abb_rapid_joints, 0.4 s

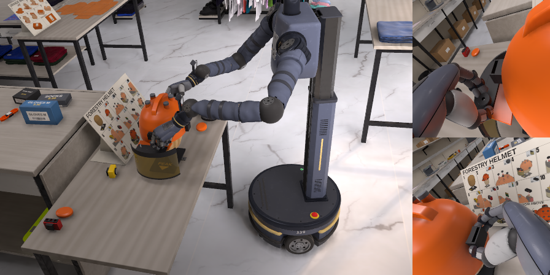R joints 38 13 -53 93 11 -40 102, 609 109 225, 21 88 -42, 97 -24 0, 29, tips 16 24 124, 25 69 125, 8 69 125, -10 43 56, -22 42 51. L joints 58 67 -66 92 47 -47 62, 630 407 199, 20 -17 -97, -92 -37 -13, 25, tips 17 -27 124, 24 -68 125, 5 -67 125, -10 -40 63, -21 -39 57. Torso joints 736. Base. Camera 340 1726 1163, 6 -81 -58, -100 -2 -9
T_ROB_R: MoveAbsJ [37.7,12.9,-52.5,92.8,11.1,-39.6,102.0], vmax, fine, tool0;
T_ROB_R: g_MoveTo 29.3;
T_ROB_R: Set_thumb [16.0,24.4,124.5];
T_ROB_R: Set_index [24.6,68.7,125.3];
T_ROB_R: Set_middle [7.6,68.8,125.1];
T_ROB_R: Set_ring [-10.3,43.1,55.9];
T_ROB_R: Set_little [-22.1,42.0,50.7];
T_ROB_L: MoveAbsJ [57.8,66.6,-66.0,92.4,47.2,-47.1,62.4], vmax, fine, tool0;
T_ROB_L: g_MoveTo 25.5;
T_ROB_L: Set_thumb [17.4,-27.0,123.7];
T_ROB_L: Set_index [24.1,-67.9,125.4];
T_ROB_L: Set_middle [5.4,-67.1,124.7];
T_ROB_L: Set_ring [-9.6,-40.2,63.2];
T_ROB_L: Set_little [-21.1,-39.3,56.6];
Set_torso [735.9];
Set_base [0.0,0.0,0.0];

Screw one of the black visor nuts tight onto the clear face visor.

T_ROB_R: MoveAbsJ [37.7,12.9,-52.5,92.9,11.0,-39.8,102.0], vmax, fine, tool0;
T_ROB_R: g_MoveTo 14.4;
T_ROB_R: Set_thumb [21.5,68.5,103.4];
T_ROB_R: Set_index [20.8,43.7,116.2];
T_ROB_R: Set_middle [5.4,46.0,115.1];
T_ROB_R: Set_ring [-10.7,42.5,55.7];
T_ROB_R: Set_little [-21.7,42.0,50.6];
T_ROB_L: MoveAbsJ [56.7,54.8,-61.9,93.7,25.9,-82.3,99.0], vmax, fine, tool0;
T_ROB_L: g_MoveTo 18.8;
T_ROB_L: Set_thumb [15.2,-31.0,124.8];
T_ROB_L: Set_index [24.1,-61.9,125.3];
T_ROB_L: Set_middle [6.6,-62.2,125.6];
T_ROB_L: Set_ring [-9.6,-40.2,66.2];
T_ROB_L: Set_little [-21.1,-39.3,59.7];
